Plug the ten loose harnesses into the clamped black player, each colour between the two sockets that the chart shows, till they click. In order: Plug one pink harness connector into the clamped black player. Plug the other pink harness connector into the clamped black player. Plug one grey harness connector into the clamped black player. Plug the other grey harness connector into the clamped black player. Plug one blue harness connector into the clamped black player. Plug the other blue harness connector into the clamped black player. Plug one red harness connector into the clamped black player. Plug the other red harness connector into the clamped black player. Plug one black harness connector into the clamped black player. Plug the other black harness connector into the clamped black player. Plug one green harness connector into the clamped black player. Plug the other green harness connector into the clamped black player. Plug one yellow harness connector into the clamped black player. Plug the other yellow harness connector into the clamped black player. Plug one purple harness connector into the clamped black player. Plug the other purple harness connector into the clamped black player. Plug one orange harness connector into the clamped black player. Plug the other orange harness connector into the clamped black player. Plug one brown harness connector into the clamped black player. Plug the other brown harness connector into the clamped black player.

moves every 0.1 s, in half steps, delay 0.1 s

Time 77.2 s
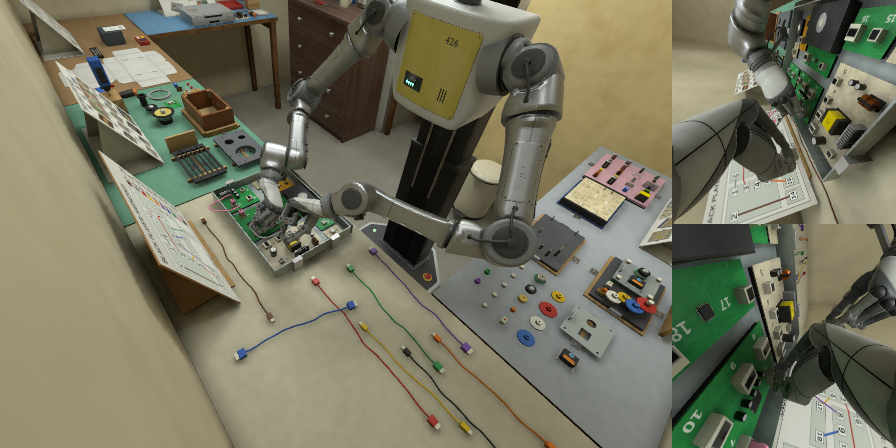C548 R452682405444566451563496423004t516536634i517566635m507548567r489546560e480638533 L477662382445572458564504423007t516467634i517436635m507451567r489453560e601625353

Ri500501500
hold
Rt500500499i500500499
Rt500498499i500501499
Rt499494500i500505500m500500502r500499502
Rt499494501i500506500m500499505r500499506
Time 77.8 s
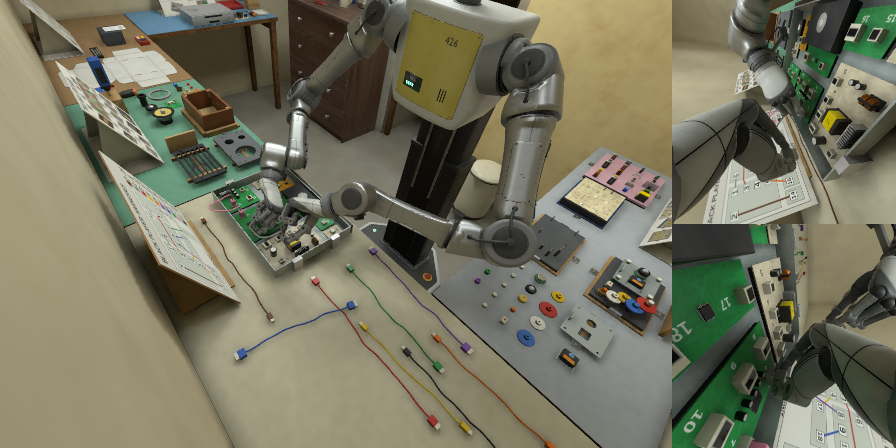C548 R452682405444567451563496423009t516534633i516569635m507548567r489546560e480638533 L477662382445572458564504423007t516467634i517436635m507451567r489453560e601625353

Ri500504500m499499508r500497507
Ri500501500m499498508r500498507
R507492504i500499500m500500507r500499505
R512484508m500500503
R518470513m500501502r500500502
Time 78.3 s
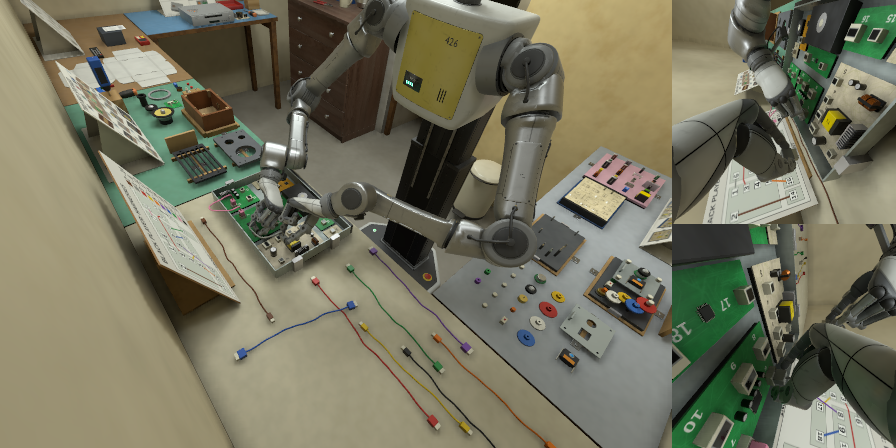C548 R452682405444567451563496423016t515528634i516574635m507546577r489543569e480638533 L477662382445572458564504423007t516467634i517436635m507451567r489453560e601625353

R521452519m500500502
R517436526 L496500507
R506430532503500500500 L484502515
R483440542506498497500 L466508528
R461454548508498497500e451438536 L451514539
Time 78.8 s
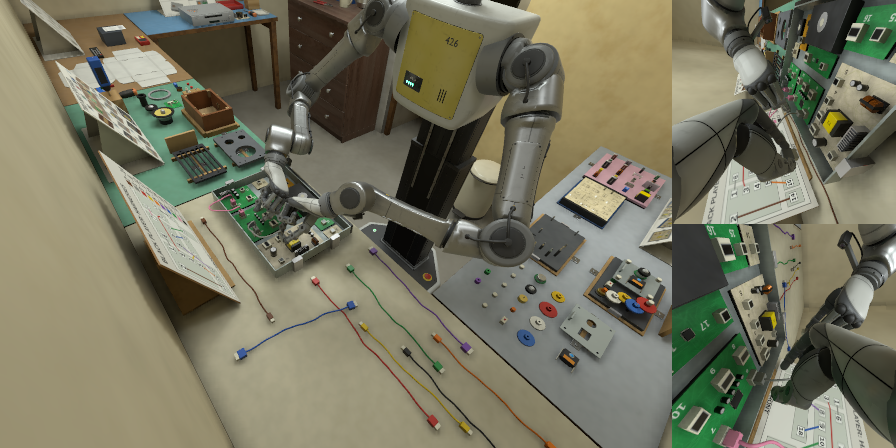C548 R456669411444567451563496422016t515528634i517574635m507546580r489543571e478634540 L476662383445572458564504423007t516467634i517436635m507451567r489453560e600625354

R451470547510500495500 L448526545t505479493i504520493
R454484542508500497500 L454538542t505474491i504524490
R469490528506500497500 L467544530499500501500t506470488i505529487
R487494515 L482544516t506467486i500533483
R496496504 L497538506t507464483i498536479
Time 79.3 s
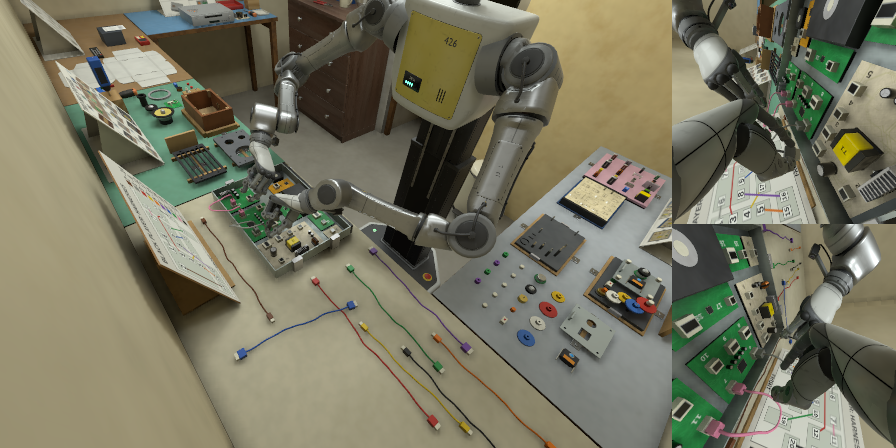C548 R445662422446572455563499423016t515528634i517574635m507546580r489543571e468620548 L463670393445572457564504423005t516465634i527437636m507451567r489453560e587632364

L503528500i504536480
L503514500t507471488i504529487m500500499r500499499
Lt506479493i503521492
L503500500t506481494i503519493
Lt506481494
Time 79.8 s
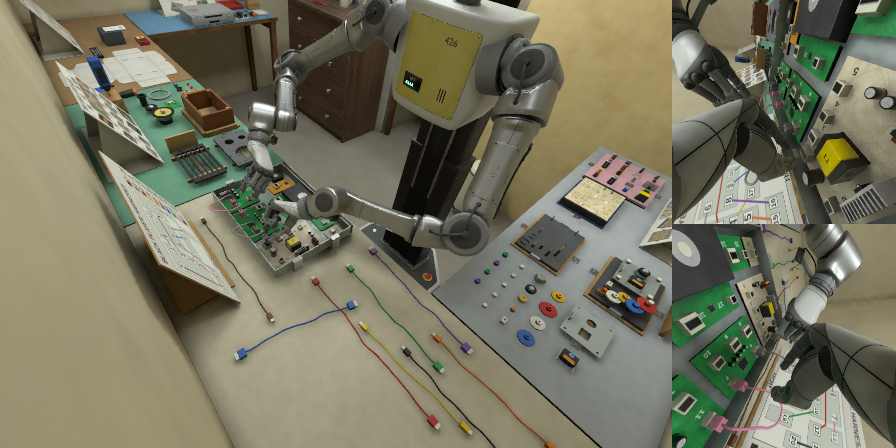C548 R444662422447572456563500423016t515528634i517574635m507546580r489543571e467619549 L462677394444571457564504423006t516466634i517436636m507451567r489453559e587635367

Lt506481494m500500501r500501500
Lt506481493
Lt506481494
Lt506481494r500500501
Lt506481494
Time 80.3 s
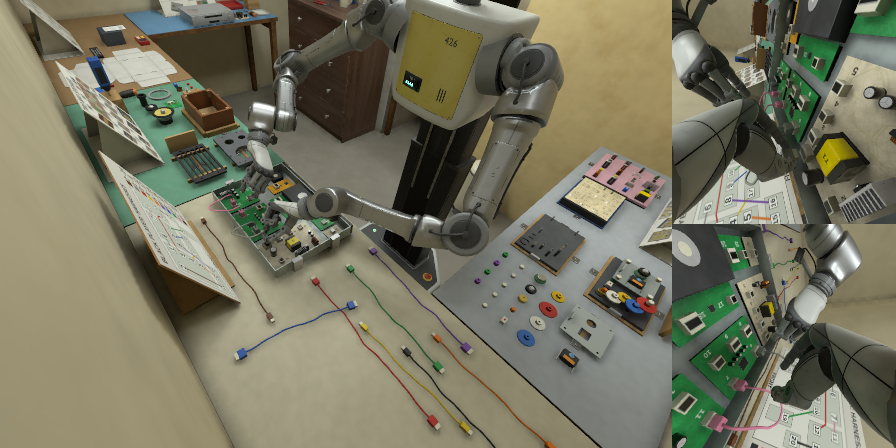C548 R444662422447572456563500423016t515528634i517574635m507546580r489543571e467619549 L462677393444571457564504423006t516466634i518436636m507451567r489453560e587635367

Lt506481494
L503500500t506481494
L504506501500500503500t506481494
L503510503t506481494
L501510501t506481494
L501506499499500501500t506481494
L503506500t506481494
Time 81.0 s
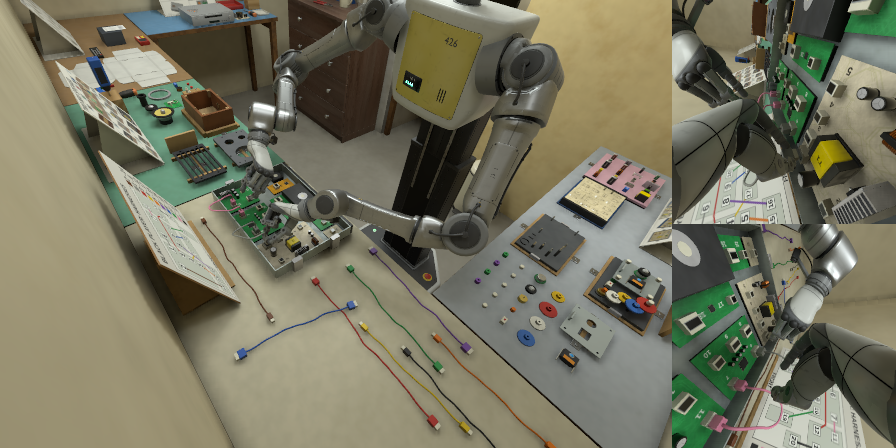C548 R444662422447572456563500423016t515528634i517574635m507546580r489543571e467619549 L462679394444571457564504423006t516466634i518436636m507451567r489453560e588637369

L503506500t506481494
L503508500t506481494
L501510499t506481494
L501512499t507478492i504524490
L500512497t507473490i504528488
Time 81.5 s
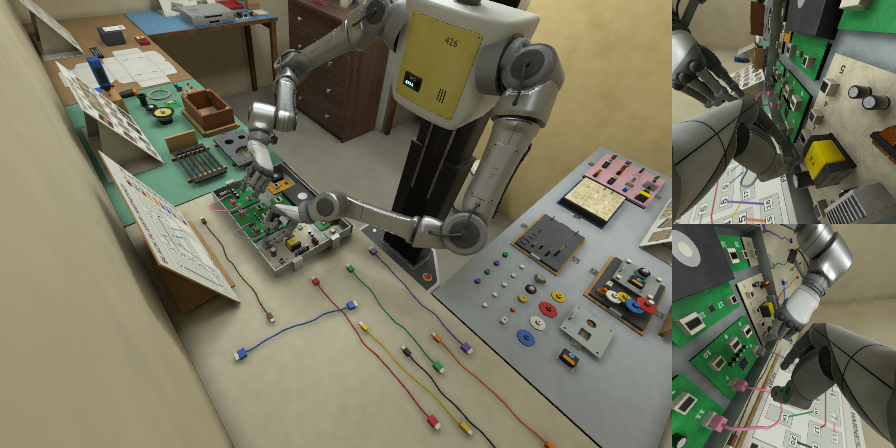C548 R444662422446572456563500423016t515528634i517574635m507546580r489543571e467619549 L462681394443570457564504423006t516466634i518436636m507451567r489453560e588638370

Lt508470488i501533483
Lt503470486i496528484
L497506497t504466484i503533480
Lt505462481i506534479
Lt505462481
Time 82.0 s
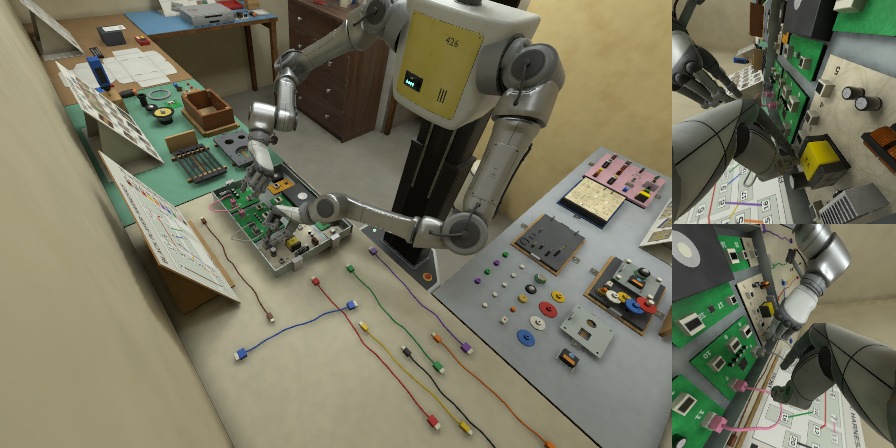C548 R445662422446572456563500423016t515528634i517574635m507546580r489543571e467619548 L463682394443570457563504423002t516464634i519441635m507451568r489453560e588638370

Lt505462481
Lt505462481
Lt505462481
L494506495t505462481
L495510493t505462481
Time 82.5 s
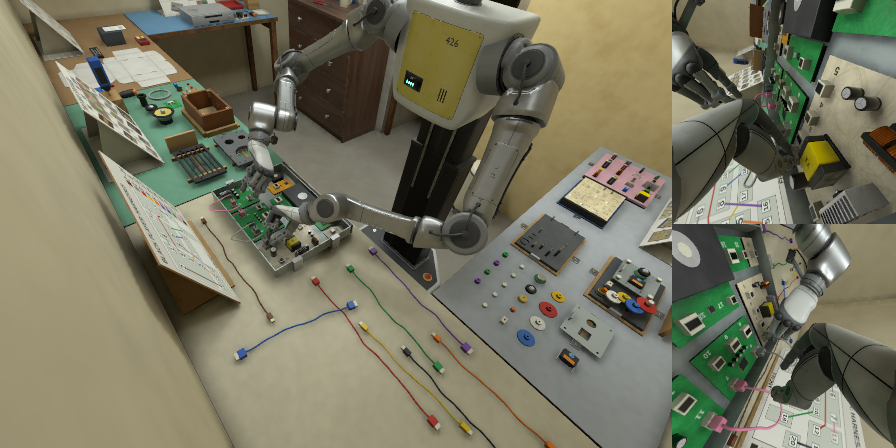C548 R445662422446572456563500423016t515528634i517574635m507546580r489543571e467619548 L463682394443571458563504422002t516464634i519441635m507451568r489453560e588637370

L494514492t505461481
L492516490t505461481
L492516490t505461480
L494516492t505461480
L495516493t505461481
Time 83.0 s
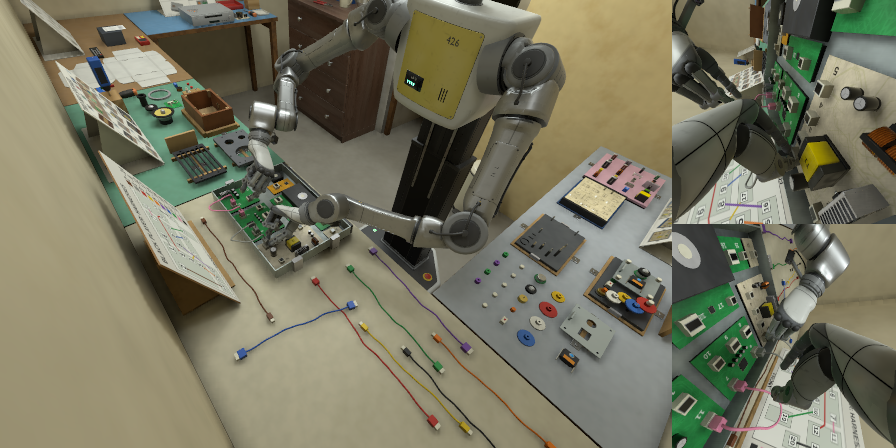C548 R445661423446572456563500423016t515528634i517574635m507546580r489543571e467619548 L463682394443570458563504422003t516465634i519442634m507451568r489453560e588637370

Lt505461481
Lt505460481
Lt505460481
Lt505460481
L494516492t505460481
L491516489t505460481
L495516490t505460481
L498516493t505460481
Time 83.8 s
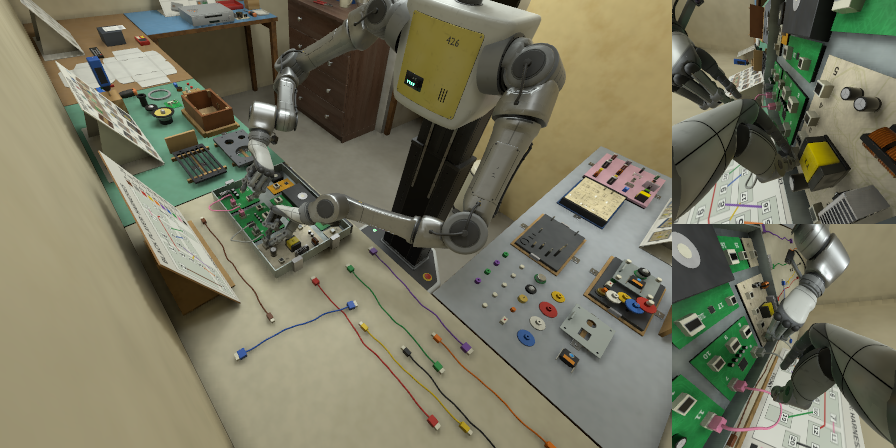C548 R445661423446572456563500423016t515528634i517574635m507546580r489543571e467619548 L463682394443570458563504422003t516466634i519442634m507451568r489453560e588638370

Lt505460481
L497518492t505460481
Lt505460481
L495518490t505460481
Lt505460481
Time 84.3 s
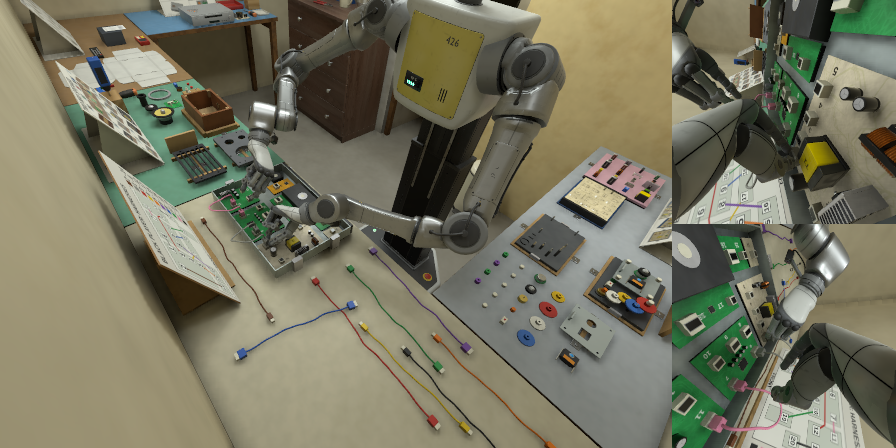C548 R445661423446572456563500423016t515528634i517574635m507546580r489543571e467619548 L463682394442570458563504422003t516466634i518442634m507451568r489453560e588638370

Lt505460481
Lt505460481
L494518489503496500500t505460481
L492518488506496503500t505460481
L495518490509496505500t505460481
L498518493509496505500t505460481
L498518493t505460481
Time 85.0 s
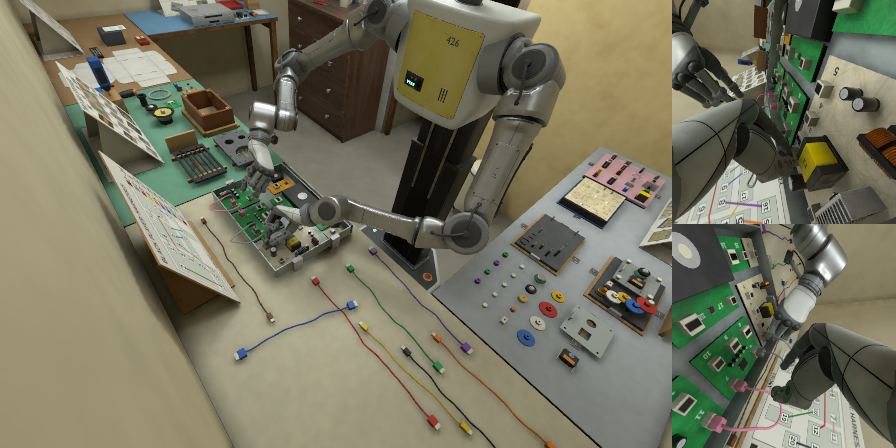C548 R445661423446572456563500423016t515528634i517574635m507546580r489543571e467619548 L463682394441570460563509422003t516466634i518442634m507451568r489453560e590639371

L495520493t505460481
L494520492t505460481
L494520492503498500500t505460481
Lt505460481
Lt505460481
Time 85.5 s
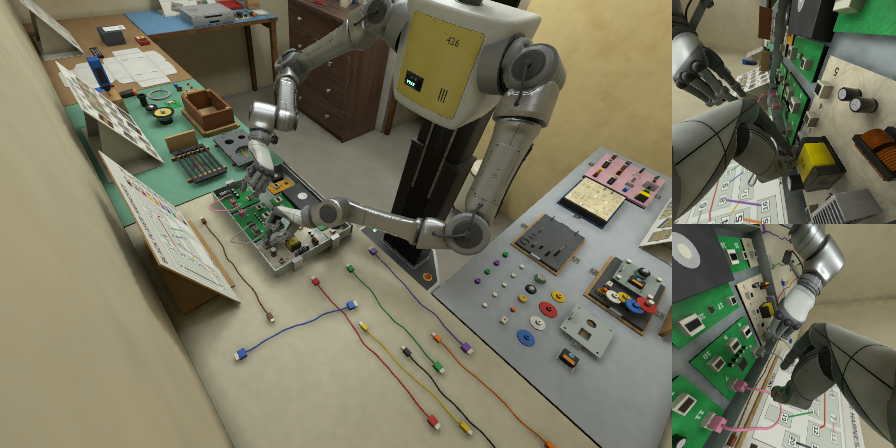C548 R445661423446572456563500423016t515528634i517574635m507546580r489543571e467619548 L463682394439570462562512423003t516466634i518442634m507451568r489453560e591639371

Lt505460481
L494510492t505460481
L494498492t505460481
L495490493t505461481
L494488495t505461481
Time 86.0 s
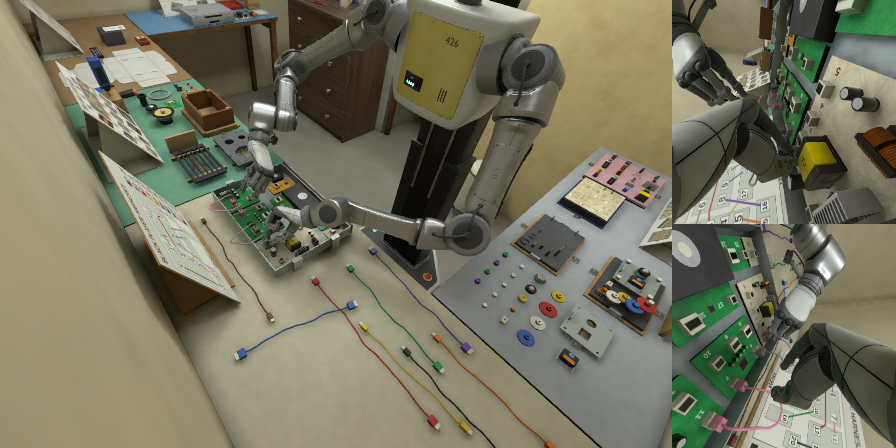C548 R444662422447572456563500423016t515528634i517574635m507546580r489543571e467619548 L463682394440570462562511423003t516465634i519442634m507451568r489453560e590639370

L497488497499498501500t504464483
L503486500t501477491i506530484m500500499r500500499
L504484501t500486495i504523489m500500498r500499498
L504484501t499491498i503518492m500500499r500499499
L503486500t499490497i502520491
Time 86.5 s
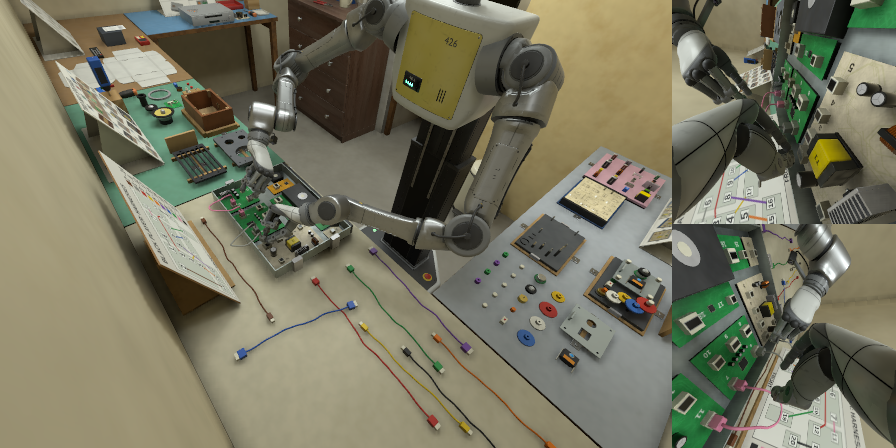C548 R444662422446572456563500423016t515528634i517574635m507546580r489543571e467619549 L462678393440570461563511423000t517460632i521439636m507451566r489453559e590638370

L503490500t500489496m500500501r500501501
L503494500t500486495i503518492
Lt500486496
Lt500486496
Lt500486496
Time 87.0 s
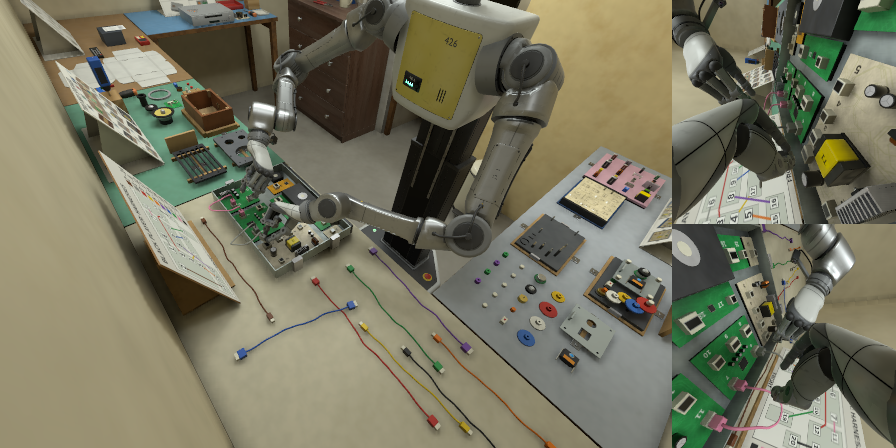C548 R444662422447572456563500423016t515528634i517574635m507546580r489543571e467619549 L462677393440570461563511423001t516463633i518440635m507451567r489454560e590637369

Lt500486495
Lt500486495
L503498500t500486496
R506498497499500501500 L507480495t500487496
R508498491499500504500 L514456491t500487496
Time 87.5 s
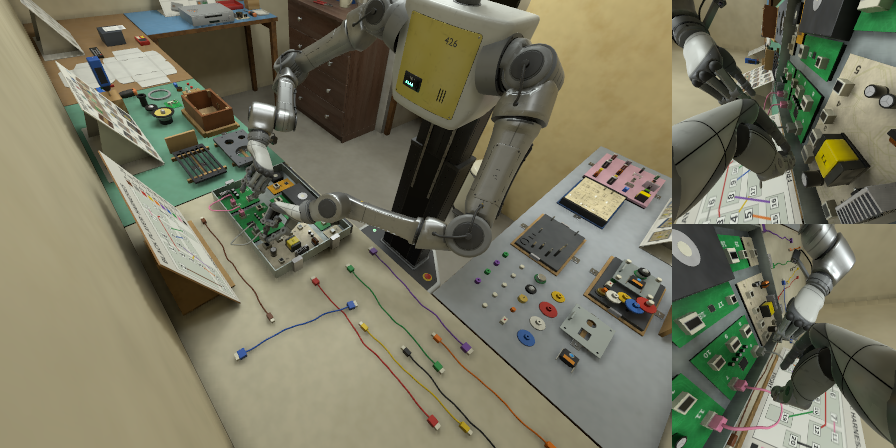C548 R444662422446572456563500423016t515528634i517574635m507546580r489543571e467619549 L462677393440570461563511423001t516463633i518440635m507451567r489454560e590637369

R515496484497500506500 L523434486t500486496
R525496479496500504500 L534426477t500486496
R541500473496500504500 L545436468t500483494i504521490
R555508466 L554456462t500479492i504525488
R555522464 L552480464t501475490i506529485
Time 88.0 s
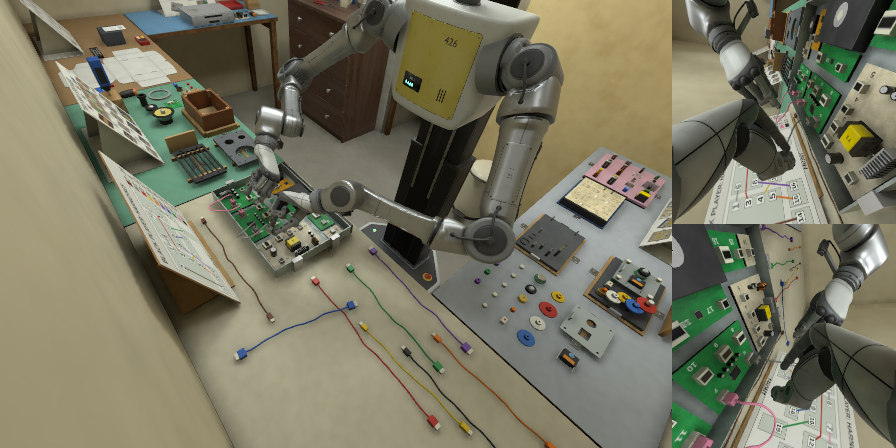C548 R450662417444569454564500423016t515528634i517574635m507546580r489543571e471625545 L470661387440570461563511423001t516463634i517440635m507451567r489454560e595630358

R545538463 L544502470t501472487i507532481
R523550469 L527512482t501471487i507534480
R500558476 L511510494t500480492i506528485
R488554481 L503506500t498489496i504522490m500500499r500499499
R482542484 Lt498490497i504520491
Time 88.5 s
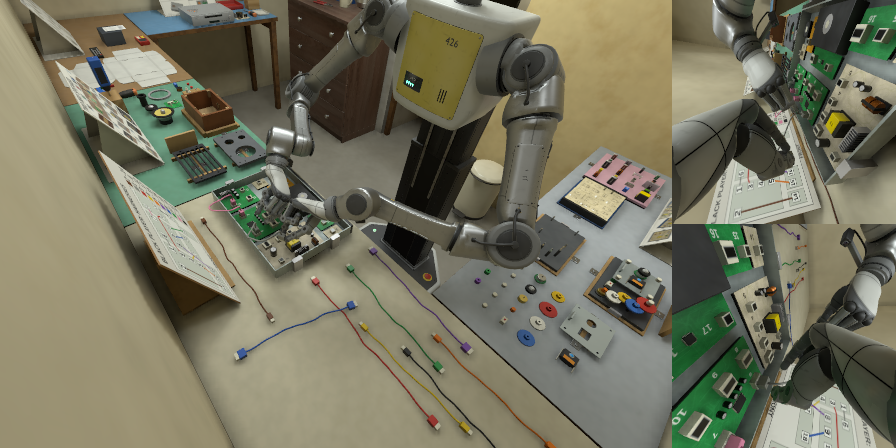C548 R457674408444569454563500423016t515528634i517574635m507546580r489543571e478635537 L478662382440570461563512423000t517461633i517439635m507451567r489453560e605627354

R484530488 Lt498489497m499500500
R487522488 Lt498488496r500500501
R490514491 Lt498486495i500517492
R493510493 Lt499485495m500500501
R496504496 Lt499485495
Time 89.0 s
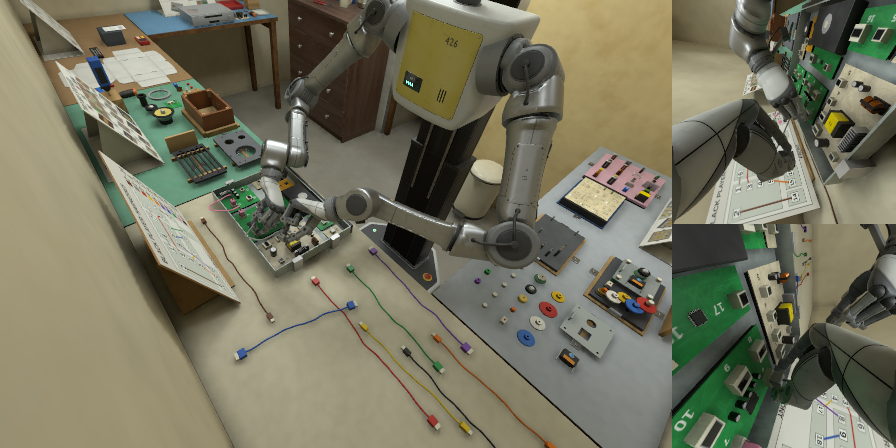C548 R452681405444568454563500423016t515528634i517574635m507546580r489543571e478637532 L478662382440570461563511423002t516464633i518440635m506451567r489453560e605627354

R499500499 Lt499485495
Lt499486496r500501500
Rt500501500 Lt498486496i503518492
Rt501504500i500497500 Lt498486496
Rt501505500i500496500 Lt498485495
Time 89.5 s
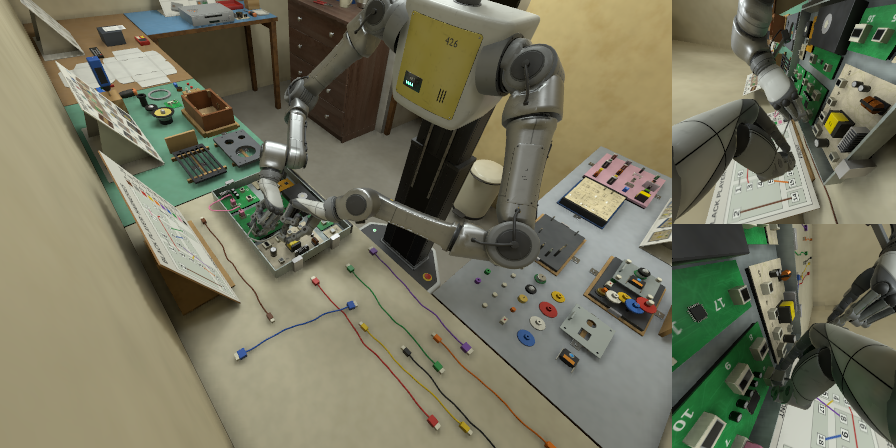C548 R452682404444568454563500423015t515528634i517574635m507546580r489543571e478636531 L478662382440570461563511423002t516464634i517440635m507451567r489454560e605627354

Ri500496500 Lt498485495
Rt501504500i500495500 Lt498485495
Rt500499500i500495500 Lt498486495
Ri500495500 Lt498486495
Ri501495500 Lt498486496
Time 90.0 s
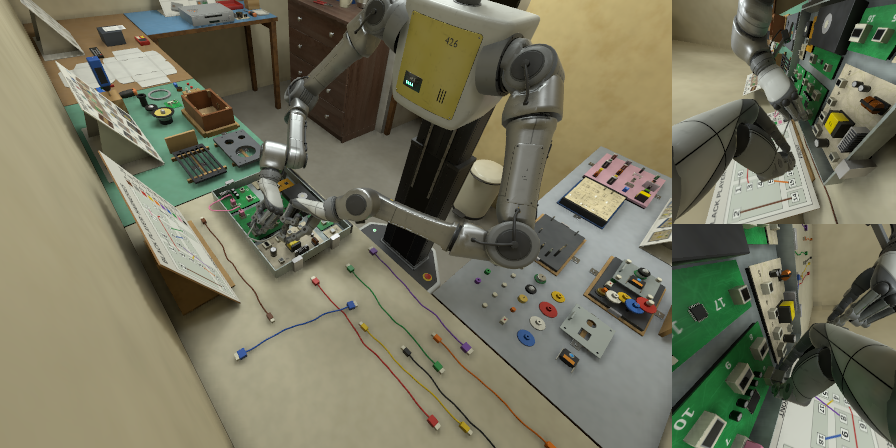C548 R452682404444568454563500423008t515532634i517567636m507547580r489543571e478636531 L478662382440570461563511423002t516464633i517440635m507451567r489454560e605627354

R501498501t501512497i502490496m500500499r500500499 Lt498486496
Rt503528490i504476489m500500497r500500497 Lt498486496
Rt505540482i507464480m500500496 Lt498485495
Rt505539482i508463480r500500497 Lt497485495
Rt505538482m500500497r500500497 Lt497485495
